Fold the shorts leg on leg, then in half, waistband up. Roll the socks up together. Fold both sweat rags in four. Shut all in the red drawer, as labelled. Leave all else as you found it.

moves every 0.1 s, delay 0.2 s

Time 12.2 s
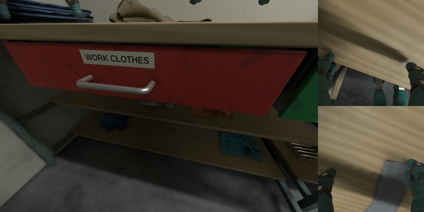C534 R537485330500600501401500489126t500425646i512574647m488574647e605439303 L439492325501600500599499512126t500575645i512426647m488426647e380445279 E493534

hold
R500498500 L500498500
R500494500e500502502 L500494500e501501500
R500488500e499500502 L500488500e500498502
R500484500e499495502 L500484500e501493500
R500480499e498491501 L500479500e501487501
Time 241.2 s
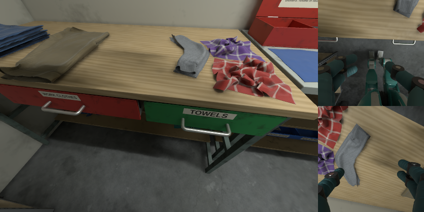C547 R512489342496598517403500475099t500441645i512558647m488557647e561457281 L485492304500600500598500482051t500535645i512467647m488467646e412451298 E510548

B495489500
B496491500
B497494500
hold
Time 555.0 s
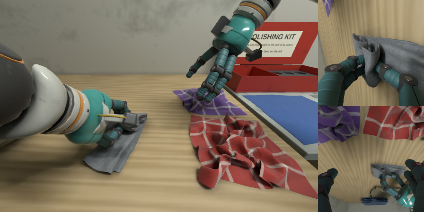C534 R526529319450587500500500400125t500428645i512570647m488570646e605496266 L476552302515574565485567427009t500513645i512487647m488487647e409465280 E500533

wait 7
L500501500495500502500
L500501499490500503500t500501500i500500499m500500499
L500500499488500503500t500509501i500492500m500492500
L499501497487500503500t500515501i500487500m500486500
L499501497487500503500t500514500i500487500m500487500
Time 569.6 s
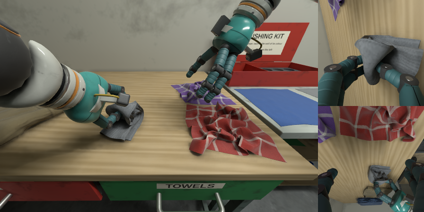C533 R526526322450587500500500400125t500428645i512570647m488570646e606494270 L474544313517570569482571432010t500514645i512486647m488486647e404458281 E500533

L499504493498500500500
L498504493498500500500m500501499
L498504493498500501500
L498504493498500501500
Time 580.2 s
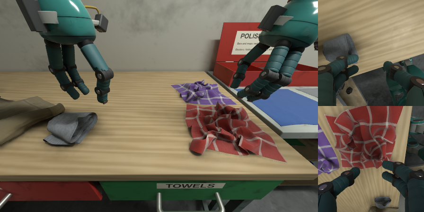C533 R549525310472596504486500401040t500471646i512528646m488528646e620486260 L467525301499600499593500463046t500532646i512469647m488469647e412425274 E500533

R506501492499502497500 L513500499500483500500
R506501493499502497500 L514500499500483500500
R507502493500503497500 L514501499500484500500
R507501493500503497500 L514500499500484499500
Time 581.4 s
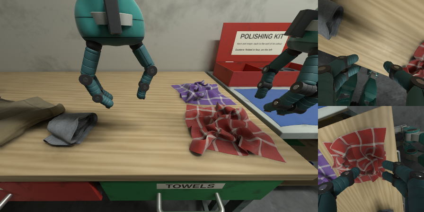C533 R557527300485599504476500403040t500471646i512528646m488528646e626483255 L485526300499600499592501538046t500532646i512469647m488469647e432420277 E500533

R504502495499502498500 L514501498500483499500
R504503495499502498500 L513501498500484500500
R504504495499502498500 L514502498500484500500
R505504495499502497500 L514503498500483500500
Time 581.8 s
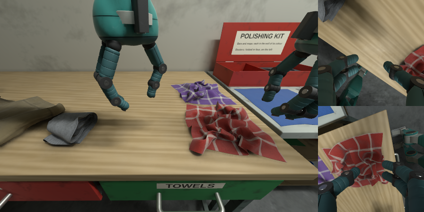C533 R559528298488599503473500404040t500471646i512528646m488528646e627482253 L491526299500600499579501561046t500532646i512469647m488469647e438419277 E500533

R505504495499502497500 L514504497500483500500
R504504495500502498500 L514504497500483500500
R503505495499502498500 L514504497501483500500
R503506495499502498500 L514504497501483500500
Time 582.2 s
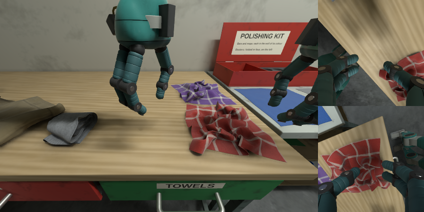C533 R562529296492600502470500405040t500471646i512528646m488528646e627482253 L497527298500600499561501579046t500532646i512469647m488469647e446419277 E500533

R503506495499502498500 L514505497500483500500
R503506495499502498500 L514506497500483500500
R503506496500502498500 L514506497500484500500
R503506496500502498500 L514505497500484500500e520500495
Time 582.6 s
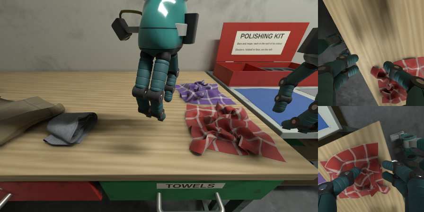C532 R563532294495600501467500406040t500471646i512528646m488528646e628482252 L504529297499600500539501592046t500532646i512469647m488469647e454419276 E500533

R503506496499502498500 L515506497500483500500
R503506496499502498500 L515506497500483500500
R502506497499502498500 L511506497500487500500
R501504498 L508503498501491499500
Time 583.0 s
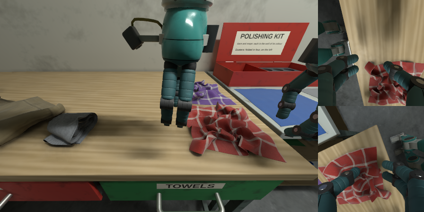C533 R565534292498600501464500407040t500471646i512528646m488528646e628483251 L510531295499600499514501599046t500532646i512469647m488469647e462419274 E500533

R500501499500500499500 L504501499500495499500
hold
R500500500 L500500500500500500500
hold
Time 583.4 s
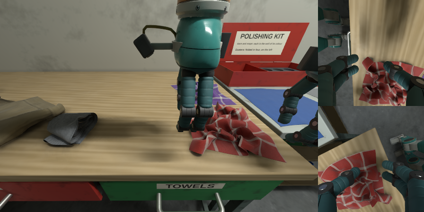C533 R565536291500600500463500407040t500471646i512528646m488528646e628484251 L514533294500600499499501600046t500532646i512469647m488469647e467420273 E500533

L500501500
R501502501 L503503499
R501505501500499500500 L506507498500499500500
R502509501500498500500 L510511497500498500500
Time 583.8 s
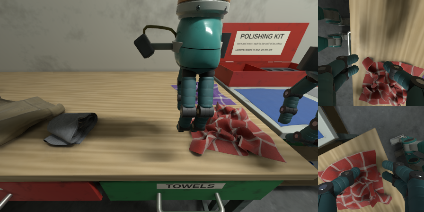C533 R565536291500600500463500407040t500471646i512528646m488528646e628484251 L514533295500600499499501600046t500532646i512469647m488469647e467420273 E500533

R502511501501497500500 L512514497501497500500
R502513501501497500500 L511516498501497500500
R502513501501497500500 L509517498500497500500
R501514501500497500500 L507517499500498500500
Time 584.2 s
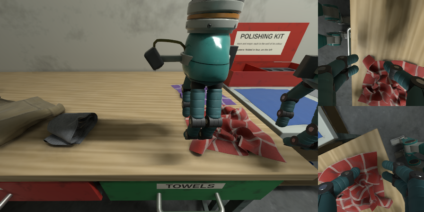C533 R566540291500600501465501406040t500471646i512528646m488528646e628485250 L517538293500600500496500600046t500532646i512469647m488469647e472423273 E500533

R501515501500498500500 L505517500501498500500
R501516501 L504518500
R501516501501499500500 L504519499500499500500
R500514500 L502516500
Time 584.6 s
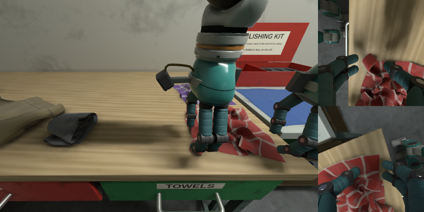C533 R567546292500600501469501405040t500471646i512528646m488528646e628488249 L521545293499600500493500600046t500532646i512469647m488469647e477429274 E500533

R500510500500499500500 L501511501
R500505500
L500502500
hold
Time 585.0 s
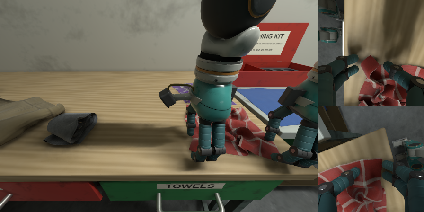C533 R567552292500600501471501404040t500471646i512528646m488528646e628490248 L522552293499600500492500600046t500532646i512469647m488469647e480434275 E500533

hold
R500500500 L500500500500499500500
R500501500
R500502500 L500501500
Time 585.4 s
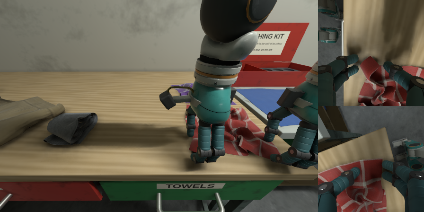C532 R567552292500600501471501404040t500471646i512528646m488528646e628491248 L522553293499600500492500600046t500532646i512469647m488469647e480435275 E500533

R500502500 L500502500
R500502500 L500502500
L500502500
R500502500 L500502500
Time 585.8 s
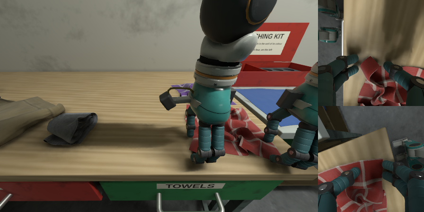C532 R567553292500600501471501404040t500471646i512528646m488528646e627491248 L522553293499600500491500600046t500532646i512469647m488469647e480435275 E500533

R500502500 L500502500
R500502500 L500502500
L500502500
L500502500
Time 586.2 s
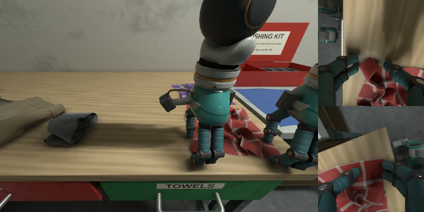C532 R567553292500600502471502404040t500471646i512528646m488528646e627491248 L522554293499600500491500600046t500532646i512469647m488469647e480435275 E500533

hold
Ri500500501
Rt500499500
hold
Rt500504500i500496500m500496500 Lt500495500i500504500m500504500
Rt500505500i500495500m500495500 Li500505500m500505500
Lt500494500i500505500
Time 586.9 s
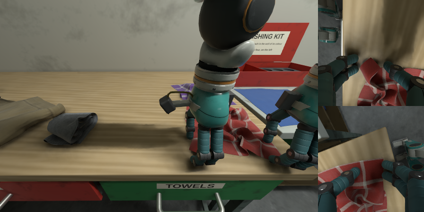C532 R567554292500600501471501404040t500471645i512528646m488528646e627491248 L522555293499600500491500600046t500532646i512469647m488469647e480436275 E500533

R500501500t500505500i500495500m500495500 Lt500494500i500505500m500505500
Rt500505500i500495500m500495500 Lt500494500i500505500m500505500
Rt500505500i500495500 Lt500494500i500505500m500505500
Rt500505500i500495500m500495500 L500501501t500494500i500505500m500505500
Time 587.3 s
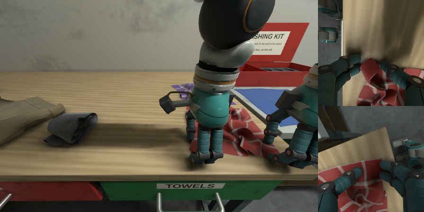C532 R567553292500600501471502404029t500476645i512523646m488522646e627491248 L522555293499600500491500600033t500525646i512475646m488474646e480436275 E500533

R500502499t500505500i500495500m500495500 Lt500494500i500505500m500505500
Rt500505500i500495500 L500502500t500494500i500505500m500505500
Rt500505500i500495500m500495500 Lt500494500i500505500m500505500
Rt500504500i500495500m500495500 Lt500494500i500505500m500505500
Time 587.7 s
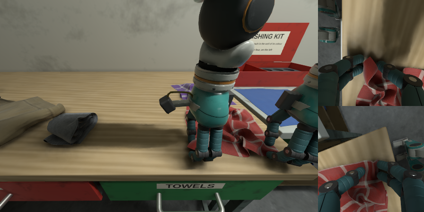C532 R567553292500600502471502404019t500481645i512518646m488518646e627491248 L522555293499600500491500600022t500518646i512480646m488479646e480436275 E500533

Rt500504500i500495500m500495500 Lt500494500i500505500m500505500
Rt500504500i500495500m500495500 L500503499t500494500i500505500m500505500
Rt500504500i500495500m500495500 Lt500494500i500505500m500505500
R501501500t500504500i500495500m500495500 L500502498t500494499i500505500m500505500
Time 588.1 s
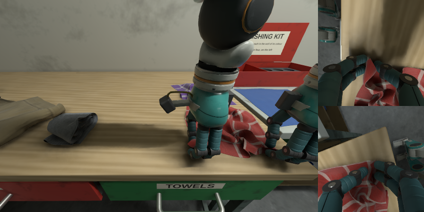C532 R567554292500600502471502404009t500486645i512513646m488512647e627491248 L522555293500600501491499600010t500512646i512486647m488484646e480436275 E500533

Rt500504500i500495500m500495500 Lt500494499i500505500m500505500
Rt500504500i500495500m500495500 Lt500494500i500505500m500505500
R500502500t500504501i500495500m500495500 Li500505500m500505500
Rt500504501i500494500m500494500 Lt500497500i500505500m500505500
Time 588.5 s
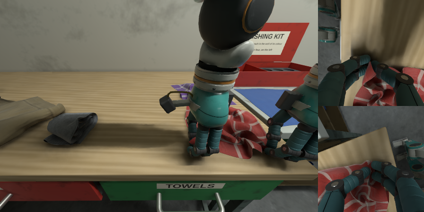C532 R567553292500600502471502404000t500491645i512508647m488508647e627491248 L522555293500600501491499600000t500506645i512491647m488490646e481436275 E500533

R500502500t500500499i500493499m500494499 Li500506500m500505500
R500502500t500509496i500491496m500491496 Lm500506500
Rt500518491i500485493m500485493 Li500505499m500506499
Rt500525487i500481490m500481490 Lt500490495i500508496m500507496
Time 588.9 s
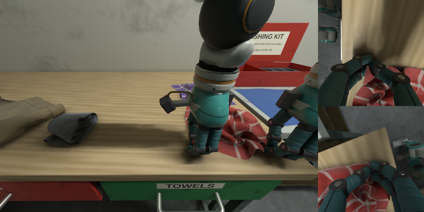C532 R567553292500600502471502404000t500491646i512505648m488505648e627491248 L522554293499600501491499600000t500504646i512495648m488494647e480436275 E500533

R500501500i500482490 L500502501t500482491i500514493m500512494
Lt500476486i500518490m500516491
Lt500478487
hold
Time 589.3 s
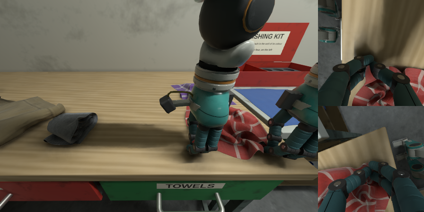C532 R567553292500600501471501404000t500493646i512504647m488504648e627491248 L522555293499600500491500600000t500501645i512497647m488497646e480436275 E500533

L500501500t500481488
R500502500 L500502500
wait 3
R500499500 L499499500
R500496500 L498497500
R500493501 L497492500
R500490501 L496489499
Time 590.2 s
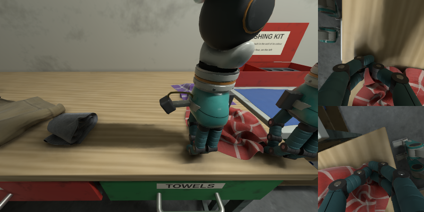C532 R567553292500600501471501404000t500493646i512503647m488504648e627491248 L522555293499600500491500600000t500500645i512497646m488498646e480436275 E500533

R500489500500499500500 L495489498
R500490499499497500500 L494490498
R500492499499496500500 L493491498
R499492500499495500500 L493491498
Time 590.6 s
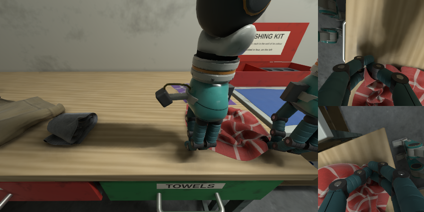C533 R567549292500600502471502404000t500494646i512503646m488504648e628489249 L520551292499600501491499600000t500500645i512497646m488498646e479432274 E500533

R499492499499495500500 L492491499
R498493499499495500500 L492492499
R498495499500496500500 L492494498
R499497499500497500500 L494496499
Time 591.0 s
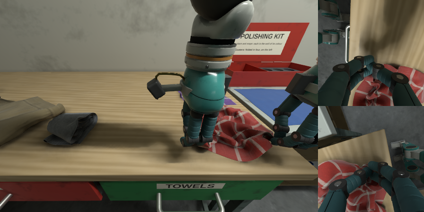C533 R566545292500600500478500402000t500494646i512503646m488504648e628487249 L517546292499600501491499600000t500500645i512497646m488498646e476428274 E500533

hold
R500500500 L499500500
Lt500505501i500499500m500498501
hold
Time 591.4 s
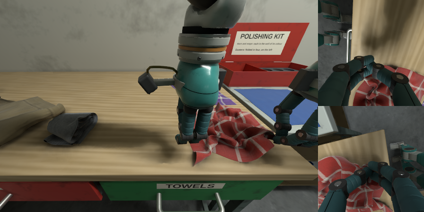C532 R566544291500600500482500402000t500494646i512503646m488504648e628486250 L514544291499600500491499600000t500500645i512497646m488498646e474425273 E500533

Lt500505500i500498500
hold
Lt500501500i500500499m500499500
Lt500499499i500501499m500500499
